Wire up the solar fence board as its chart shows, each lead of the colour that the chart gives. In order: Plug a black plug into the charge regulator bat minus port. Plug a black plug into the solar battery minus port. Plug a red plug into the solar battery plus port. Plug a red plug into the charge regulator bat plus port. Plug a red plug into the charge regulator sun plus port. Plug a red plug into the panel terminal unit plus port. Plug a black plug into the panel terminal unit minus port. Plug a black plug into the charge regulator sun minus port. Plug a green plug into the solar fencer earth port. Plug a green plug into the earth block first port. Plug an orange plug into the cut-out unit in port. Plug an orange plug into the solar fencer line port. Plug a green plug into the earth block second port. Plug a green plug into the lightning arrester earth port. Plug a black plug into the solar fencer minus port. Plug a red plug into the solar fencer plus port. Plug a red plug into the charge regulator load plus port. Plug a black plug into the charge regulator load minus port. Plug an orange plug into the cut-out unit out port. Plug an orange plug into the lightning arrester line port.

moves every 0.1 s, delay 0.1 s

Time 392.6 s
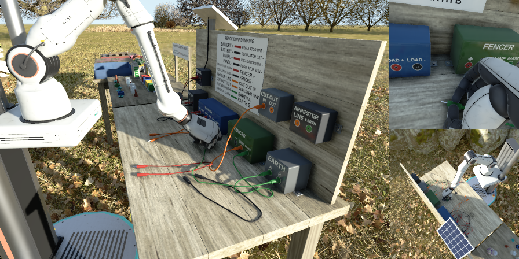C524 R515624484507591542599500485000t526553652i527580655m509562590r486559581l469559573e440472453

Rt500509497i501491496m500501500r500502500
R499499499t502517493i503484492m500500502r500501501l501500501
R499497499t502522488i504480488m500500501r500501500
R499493500t503523488
R498487499500501500500t502520489i504481489m500501498r500501498l500500499
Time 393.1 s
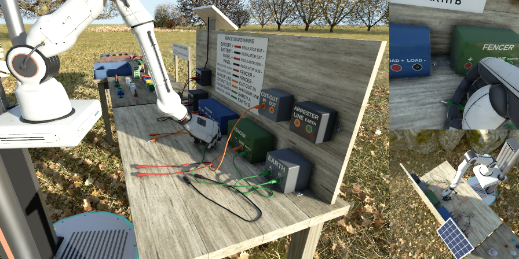C524 R515624484506591541599500485000t525554654i526580655m509563590r486561581l469559573e439471453

R497478497501507499500t502516492i503485492m500501497r499501497l499501497
R496471494501513499500t501511495i501489495m500501497
R495465489501516499500l500501499
R493463484501518499500t502514493i500486493m500500501l501500501
R491462480501518499500t503517491i503484491r500500501
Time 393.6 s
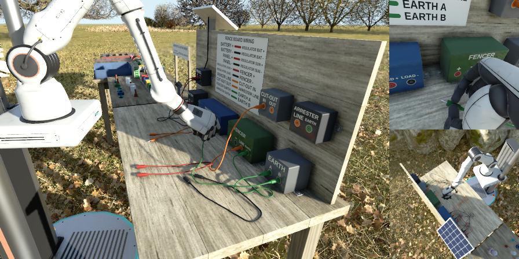C524 R514611481515590541595499468000t524554654i526580656m509565587r485561578l468560571e429462454

R490461476501518499500t503519489i504482489l501499501
R490459472500518498500t504522487i505480487
R490460469500517498500t504524486i505478486
R491460466500515498500
R492461463500514499500
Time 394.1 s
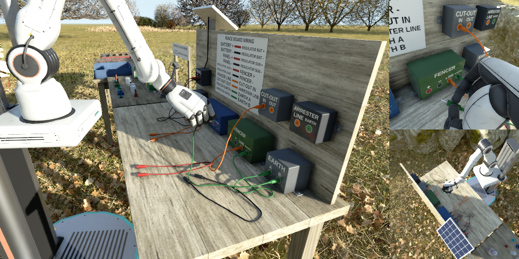C524 R510590467531588535579497438000t525554654i526580656m509565588r485561579l468560572e408448451

R495464462500513499500
R498466460500512499500
R502470458499511499500
R506472455499511499500
R511478454499510500500
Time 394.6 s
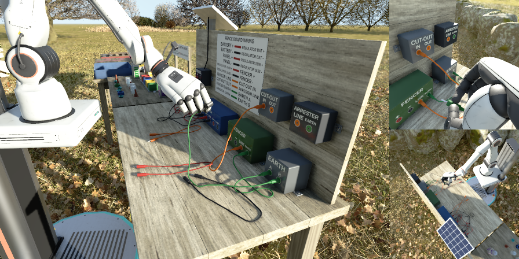C524 R508570446541587528562496421000t525555654i526580656m509565588r485561579l468559572e389442445

R516481453499509500500
R521486453499509500500
R524490454499509501500
R528493455500508501500
R531496457500508501500
